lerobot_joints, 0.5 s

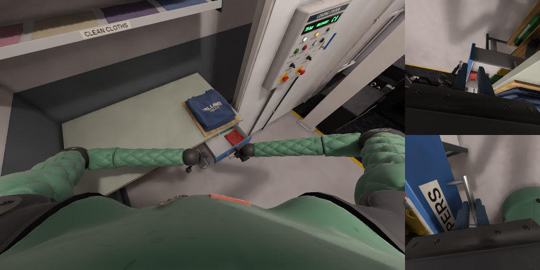R joints 52 52 -111 105 27 -41 -36, 538 -259 708, 25 16 -95, -81 -50 -30, 15. L joints 37 39 -91 123 19 -59 35, 443 -30 856, 27 -42 -87, 85 53 0, 22. Torso joints 921. Base. Head 0 58. Camera 130 -3 1665, 52 0 -85, 0 -100 0
{"right_j1.pos": 51.8, "right_j2.pos": 51.9, "right_j3.pos": -110.7, "right_j4.pos": 104.7, "right_j5.pos": 27.1, "right_j6.pos": -40.5, "right_j7.pos": -35.7, "right_grip.pos": 13, "left_j1.pos": 36.9, "left_j2.pos": 38.8, "left_j3.pos": -91.2, "left_j4.pos": 123.1, "left_j5.pos": 19.2, "left_j6.pos": -59.1, "left_j7.pos": 34.7, "left_grip.pos": 20, "t1.pos": 920.7, "forward.pos": 0.0, "left.pos": 0.0, "turn_left.pos": 0.0, "pan.pos": -0.1, "tilt.pos": 58.0}

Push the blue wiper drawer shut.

{"right_j1.pos": 50.7, "right_j2.pos": 50.0, "right_j3.pos": -108.2, "right_j4.pos": 102.1, "right_j5.pos": 21.8, "right_j6.pos": -37.4, "right_j7.pos": -32.0, "right_grip.pos": 13, "left_j1.pos": 36.9, "left_j2.pos": 38.8, "left_j3.pos": -91.2, "left_j4.pos": 123.1, "left_j5.pos": 19.1, "left_j6.pos": -59.1, "left_j7.pos": 34.7, "left_grip.pos": 20, "t1.pos": 920.8, "forward.pos": 0.0, "left.pos": 0.0, "turn_left.pos": 0.0, "pan.pos": -0.2, "tilt.pos": 57.9}
